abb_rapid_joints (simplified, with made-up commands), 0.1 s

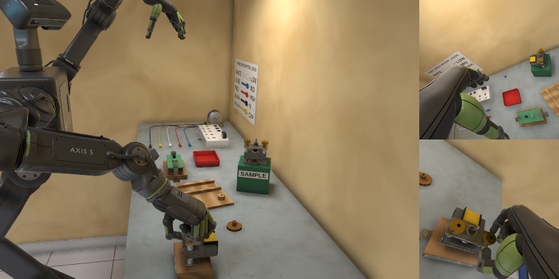R joints 49 105 -66 123 53 -44 60, 376 -476 95, 5 -1 -100, 94 -32 5, 16, tips 17 25 107, 17 69 108, 7 44 74, -10 40 66, -21 39 59. L joints 143 19 -89 80 102 -103 68, 423 56 515, 0 0 -100, -99 -14 0, 96, tips 15 12 123, 21 -106 124, 4 -106 125, -13 -107 122, -28 -104 102. Torso joints 426. Base. Camera 234 -1060 530, 28 91 -32, 96 -29 2
T_ROB_R: MoveAbsJ [48.5,105.0,-66.3,123.3,53.1,-43.8,60.2], v10, fine, tool0;
T_ROB_R: g_MoveTo 15.9;
T_ROB_R: Set_thumb [17.2,25.3,106.7];
T_ROB_R: Set_index [17.0,68.7,107.8];
T_ROB_R: Set_middle [6.6,43.7,73.8];
T_ROB_R: Set_ring [-9.8,40.0,65.9];
T_ROB_R: Set_little [-21.0,39.1,59.4];
T_ROB_L: MoveAbsJ [143.3,19.2,-89.4,79.9,102.2,-102.8,68.2], v10, fine, tool0;
T_ROB_L: g_MoveTo 96.0;
T_ROB_L: Set_thumb [15.1,12.0,123.1];
T_ROB_L: Set_index [21.1,-105.7,124.2];
T_ROB_L: Set_middle [4.0,-106.2,125.3];
T_ROB_L: Set_ring [-12.5,-106.9,121.5];
T_ROB_L: Set_little [-28.1,-104.4,102.2];
Set_torso [426.4];
Set_base [0.0,0.0,0.0];

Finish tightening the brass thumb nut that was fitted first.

T_ROB_R: MoveAbsJ [48.6,104.2,-66.1,123.0,52.5,-44.8,61.2], v40, fine, tool0;
T_ROB_R: g_MoveTo 16.6;
T_ROB_R: Set_thumb [16.8,25.1,106.4];
T_ROB_R: Set_index [16.9,68.9,107.8];
T_ROB_R: Set_middle [6.6,43.9,73.6];
T_ROB_R: Set_ring [-10.0,40.6,65.2];
T_ROB_R: Set_little [-21.1,39.4,58.7];
Set_base [0.1,0.0,0.0];
